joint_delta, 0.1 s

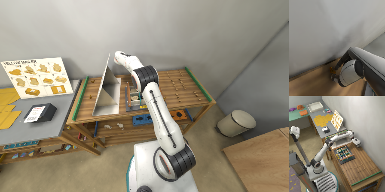R joints -18 49 60 -68 78 71, 825 87 38, 5 -8 -100, 53 -84 10, 7, tips 22 46 177, 22 86 178, 9 62 106, -14 57 94, -31 55 85. Torso joints 389. Base. Camera 19 145 652, 63 -11 -77, -16 -99 0

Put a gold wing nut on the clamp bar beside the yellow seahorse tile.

R500500501500499501495t500505500i500497501m500500500r500500500l500500500 B500500500
